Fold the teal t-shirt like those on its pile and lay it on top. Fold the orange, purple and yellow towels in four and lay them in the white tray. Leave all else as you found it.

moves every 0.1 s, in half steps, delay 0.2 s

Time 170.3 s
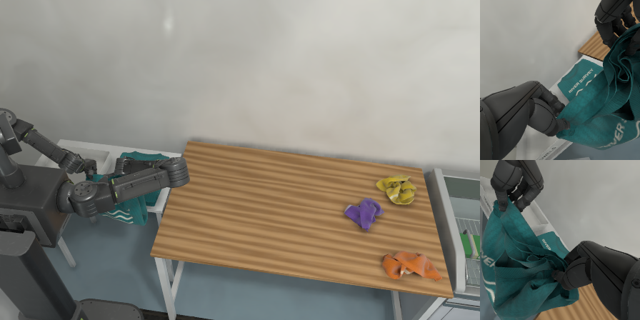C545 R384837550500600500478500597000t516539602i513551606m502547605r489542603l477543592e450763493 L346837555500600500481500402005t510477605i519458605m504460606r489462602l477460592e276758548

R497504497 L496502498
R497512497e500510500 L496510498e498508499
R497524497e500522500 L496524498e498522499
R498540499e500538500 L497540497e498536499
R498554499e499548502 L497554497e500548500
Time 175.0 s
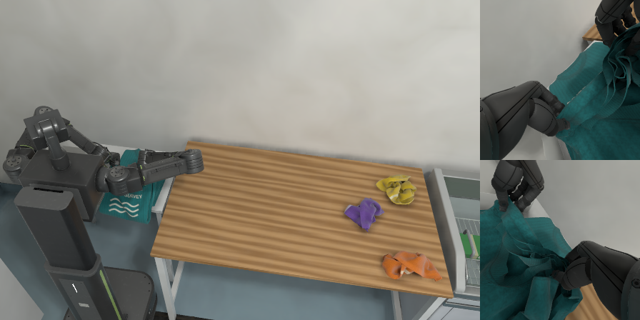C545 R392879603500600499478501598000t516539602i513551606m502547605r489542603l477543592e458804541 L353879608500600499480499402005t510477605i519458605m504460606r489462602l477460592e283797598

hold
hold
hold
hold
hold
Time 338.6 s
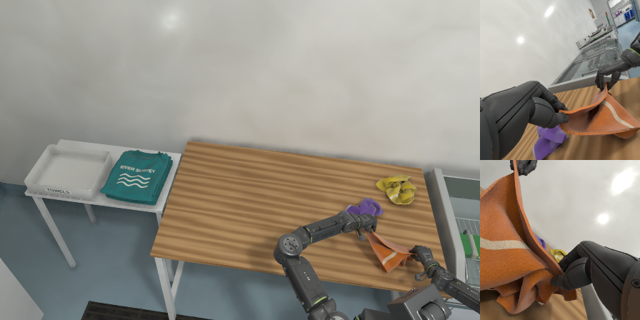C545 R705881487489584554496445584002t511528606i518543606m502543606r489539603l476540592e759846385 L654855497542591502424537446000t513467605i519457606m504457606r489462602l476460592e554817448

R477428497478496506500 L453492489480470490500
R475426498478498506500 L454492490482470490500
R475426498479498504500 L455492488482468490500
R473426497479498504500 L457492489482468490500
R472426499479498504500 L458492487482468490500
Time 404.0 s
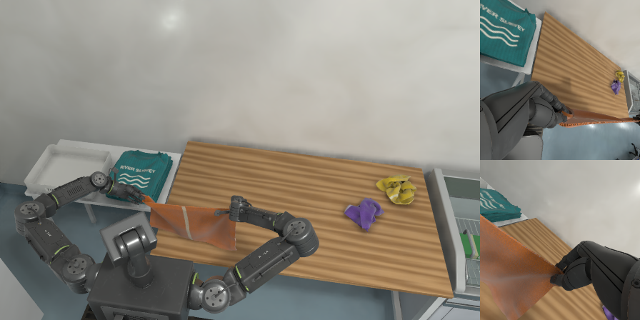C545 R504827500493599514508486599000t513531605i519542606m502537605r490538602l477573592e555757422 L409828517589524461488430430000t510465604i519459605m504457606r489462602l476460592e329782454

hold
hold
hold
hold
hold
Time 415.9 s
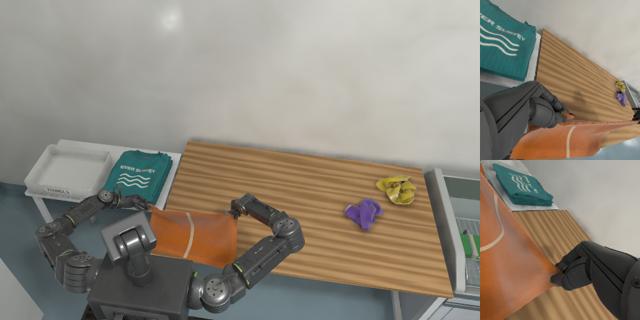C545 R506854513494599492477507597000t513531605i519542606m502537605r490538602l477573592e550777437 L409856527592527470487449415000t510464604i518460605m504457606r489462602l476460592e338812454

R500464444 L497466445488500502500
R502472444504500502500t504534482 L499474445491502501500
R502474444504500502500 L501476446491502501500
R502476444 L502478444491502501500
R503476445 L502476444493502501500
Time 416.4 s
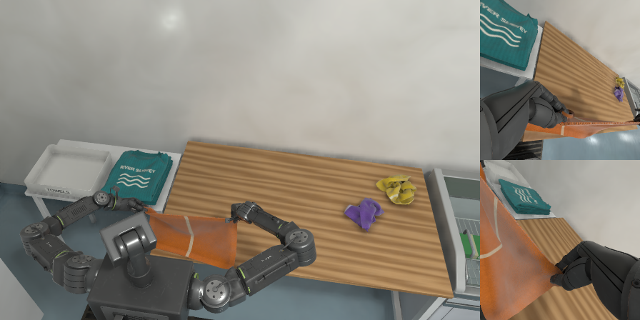C545 R506845501491600499477499597000t513531605i519543606m502537605r490538602l477573592e558775425 L409848516591525468488442420000t510464604i518460605m504457606r489462602l476460592e329805448

R503476445502500501500 L502476444493500501500
R503476445 L501476446493500501500
R503476445504500502500 L501478446493500501500
R503476445 L501478446493502501500
R503476445 L502478444493502501500
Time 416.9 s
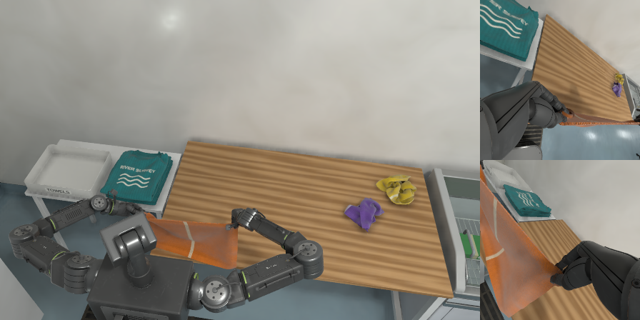C545 R506840491490600501477497597000t513531605i519543606m502537605r490538602l477573592e563776414 L410843505591525467489437423000t510464604i518460605m504457606r489462602l476460592e324800443

R501478446502498501500 L501480446493502501500
R501490455 L500492452
R500504463 L499504461
R502514470500500500500 L499514467498500499500
R500518474 L500520470
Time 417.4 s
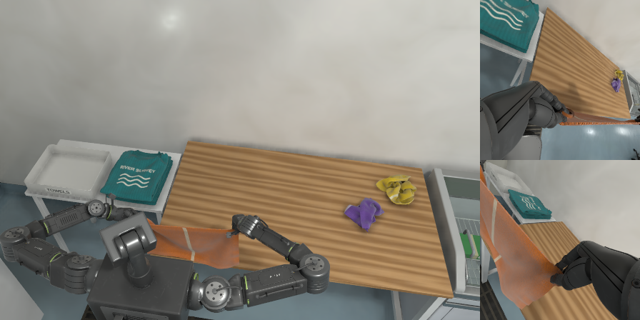C545 R507836481490599503477495597000t513531605i519543606m502537605r490538602l477573592e566777403 L410839495591524466489434426000t510464604i518460605m504457606r489462602l476460592e320796438

R500518474 L499522471
R500520474 L499522471
R500522480 L498524478
R500522489 L499524487e501498503
R500518496 L499520493
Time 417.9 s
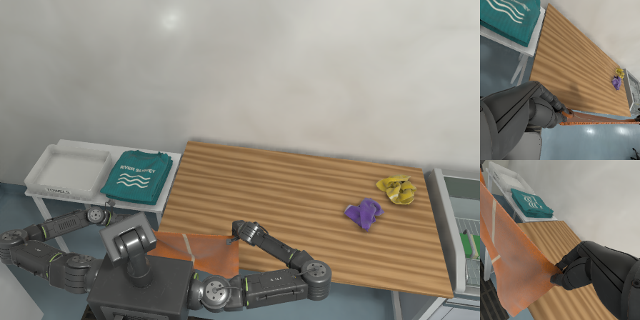C545 R507839476490599503477495597000t513531605i519543606m502537605r490538602l477573592e567779398 L410843489591523466489434426000t510464604i518460605m504457606r489462602l476460592e318796435

hold
L498506499
hold
hold
hold
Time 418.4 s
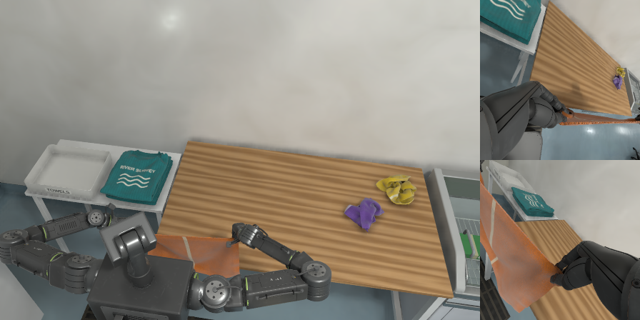C545 R507842475490599503477495597000t513531605i519543606m502537605r490538602l477573592e567780398 L410846489591523466489434426000t510464604i518460605m504457606r489462602l476460592e318796435

R501510498 L499510497
R501518498 L499518497
R501524498 L499526497
R500526500 L499528502
R502524516 L501526513503500499500
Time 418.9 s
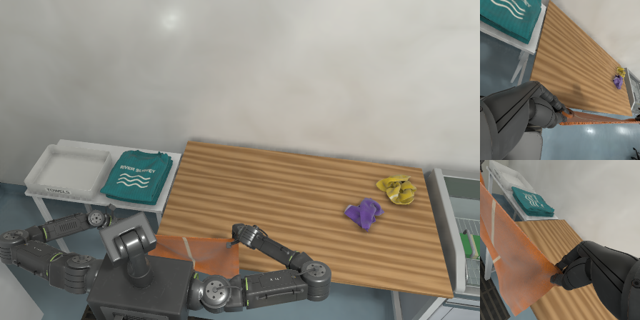C545 R507843475490599503477495597000t513531605i519543606m502537605r490538602l477573592e567781399 L410847488591523466489434426000t510464604i518460605m504457606r489462602l476460592e318796435

R504524532498500499500 L504524528507500499500
R507524546496500498500 L505524539509500499500
R508524553496500498500 L506524544511500500500
R508522553496500498500 L505524545511500500500
R508522553496500498500 L506524544512500498500
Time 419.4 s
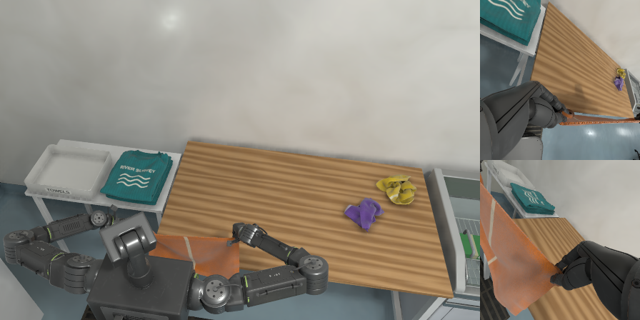C545 R508848480490600501477496597000t513531605i519543606m502537605r490538602l477573592e566781404 L411852493591524466489436424000t510464604i518460605m504457606r489462602l476460592e321800438

R509520551496500498500 L506524544512500498500
R508520553496500498500 L506524544512500498500
R508522553494500498500 L505524545512500498500
R509524556490500498500 L507526546510500498500
R509524556486500496500e469488565 L507526546512498498500
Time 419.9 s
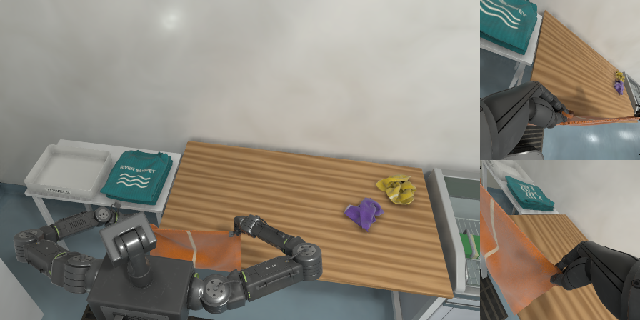C545 R509852492491600498477500597000t513531605i519543606m502537605r490538602l477573592e563780415 L412857503591526468487442419000t510464604i518460605m504457606r489462602l476460592e325806442

R509524556486500496500e463484569 L507526546512498498500
R508522558486500496500e462492566 L505526545511498500500
R507522557486500496500e461500562 L507524546512500498500
R507522557486500496500e457502562 L507524546512500498500
R507524555487500495500e456508560 L507526546510500498500
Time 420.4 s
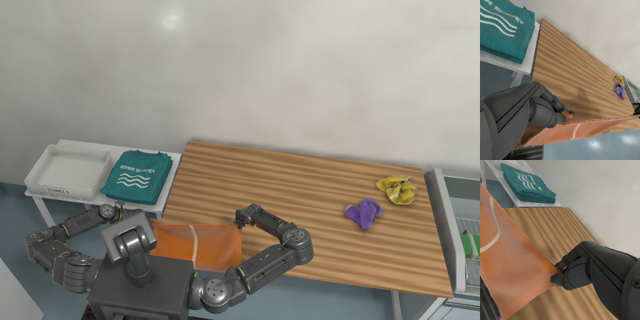C545 R511857503493599488477510597000t513531605i519543606m502537605r490538602l477573592e556779428 L414862513592527470487449415000t510464604i518460605m504457606r489462602l476460592e331813446

R507522551489500495500 L506526544509500499500
R507520546493500497500 L504524538509498499500
R506520542494500498500 L503522534509498499500
R505520539496500498500 L504522532509498499500
R506522537494500498500 L506522533509500499500
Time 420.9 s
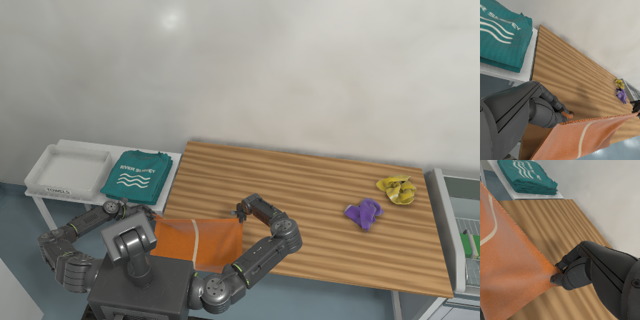C545 R512862514496598480477519595000t513531605i519543606m502537605r490538602l477573592e548781439 L415867522592527471486454412000t510464604i518460605m504457606r489462602l476460592e339819451

R505522539 L506524533507500499500
R507522540494500498500 L504524532507500499500
R507522540494500498500 L504524532507500499500e546510524
R507520540494500498500 L504524532509500499500
R506520537496500498500 L504522532
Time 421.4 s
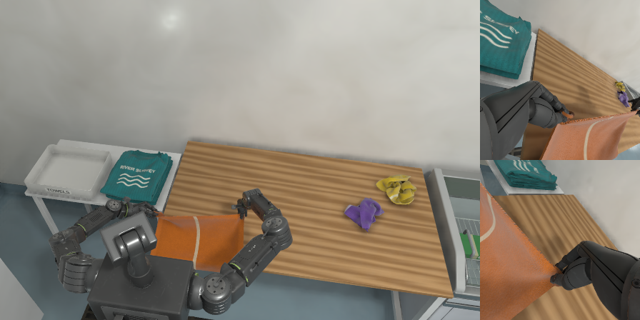C545 R514866523497597476477523595000t513531605i519543606m502537605r490538602l477573592e541787445 L416872529592528473486459410000t510464604i518460605m504457606r489462602l476460592e347824454

R505516524
L502508512
R501502503 L499504502502498501500
R499500497500500500500
hold
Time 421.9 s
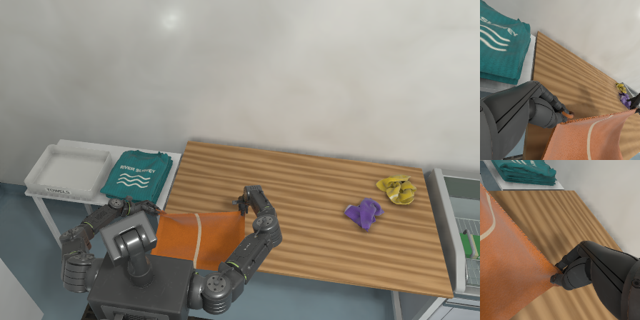C545 R515869529497596473477526594000t513531605i519543606m502537605r490538602l477573592e534792450 L417875534592529474486462409000t510464604i518460605m504457606r489462602l476460592e355826458

L499500497
hold
hold
hold
hold
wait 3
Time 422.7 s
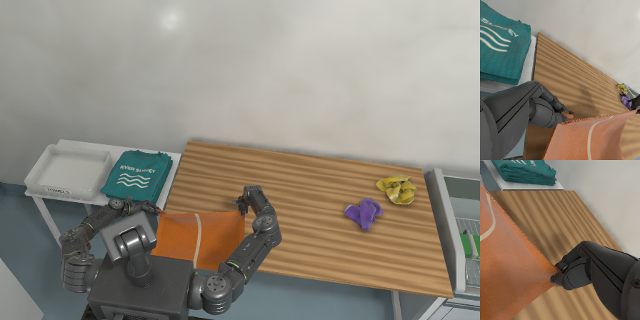C545 R515869529497596473477526594000t513531605i519543606m502537605r490538602l477573592e533793451 L417875534592529475486463408000t510464604i518460605m504457606r489462602l476460592e355826457

R496500498 L494498504
R490500498 L488496508
R486500498 L485494511
R483500499 L484494513
R483500499 L484492513
R483502499 L484492513
R484502498 L484494513
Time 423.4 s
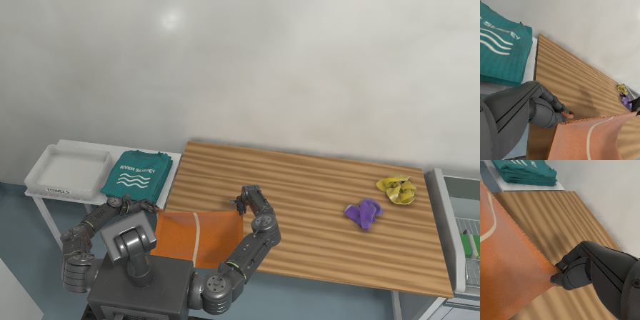C545 R512869529497596473477526594000t513531605i519543606m502537605r490538602l477573592e533793451 L415874537592529475486463408000t510464604i518460605m504457606r489462602l476460592e356825458

R484502498 L485494511
R488500497
hold
hold
R499500497
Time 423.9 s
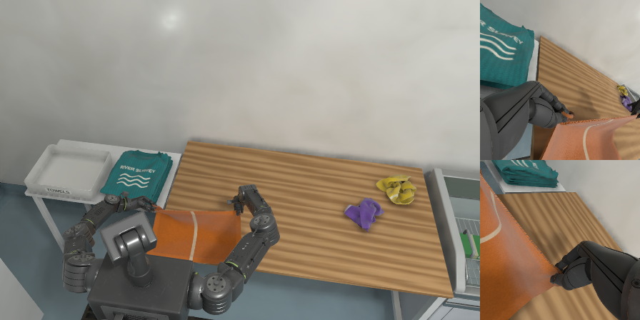C545 R509869529497596473477526594000t513531605i519543606m502537605r490538602l477573592e531792452 L412873539592529475486463408000t510464604i518460605m504457606r489462602l476460592e358824460

L499500497
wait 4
R502502484510500502500 L498502484493500501500
R503504471520500504500e543476475 L497504471484500502500
R504506458526500506500e557472461 L495504459477500503500
R502506453529500508500e556472460 L496504453474502504500
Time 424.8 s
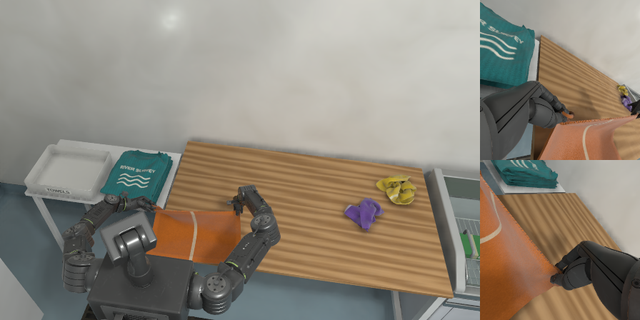C545 R509869529497597475477523595000t513531605i519543606m502537605r490538602l477573592e532792452 L412873538592529474487461409000t510464604i518460605m504457606r489462602l476460592e357824460

R503508451529500508500e553478457 L494504452474502504500
R501510451529500508500e552492452 L493506454474500504500
R499514450527500509500e553516446 L494512456474500504500
R497518449525500508500 L494518456474500504500
R498520452523500507500 L494520456474500504500
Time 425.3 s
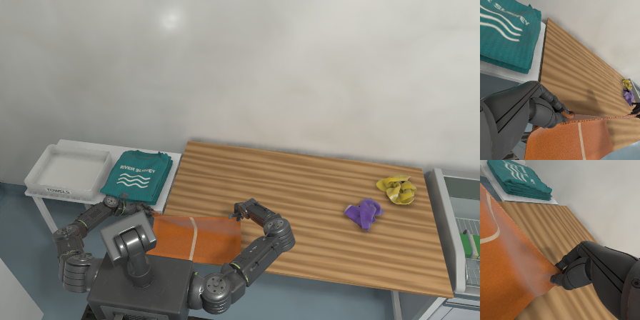C545 R510871521493600495477503597000t513532605i519543606m502537605r490538602l477573592e543787444 L411874530592526469488445417000t510464604i518460605m504457606r489462602l476460592e350821457

R498522452523498507500 L496522457472500504500
R500522452523498507500 L494522456472502504500
R500522452524500506500 L495524459472502504500
R502524453524500506500 L494524458474502504500
R501524455524500506500 L494524458474500504500
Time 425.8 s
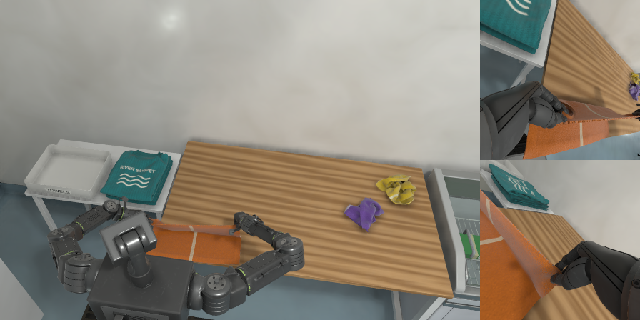C545 R509875513488599511477486596000t513532605i519543606m502537605r490538602l477573592e553796431 L410878521591522465489431429000t510464604i518460605m504457606r489462602l476460592e346821455

R502528458524500506500 L495526461476500505500
R504532460524500506500 L497530466476500505500
R505536463524500506500 L498532469477502503500
R504538465524500506500 L497534471477502503500
R504538465524500506500 L498534469479500504500e510502506
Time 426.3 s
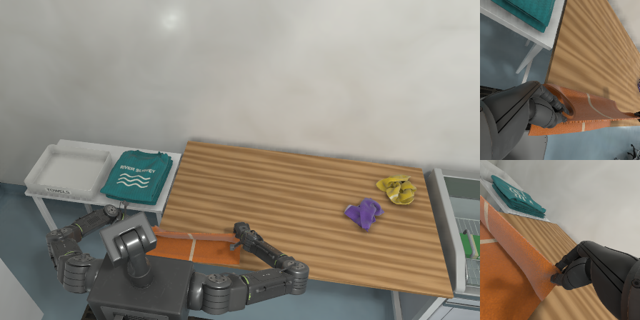C545 R508880505484595527477470593000t513532605i519543606m502537605r490538602l477573592e556810417 L410883514590518462492419442000t510464604i518460605m504457606r489462602l476460592e344821454

R504540465524502506500 L495534470479500504500
R504540465524502506500 L497532471479500504500
R504540465524502506500 L497532471479500504500
R505536467522500505500 L496530472481498503500
R506534470518502503500 L496528474484496502500
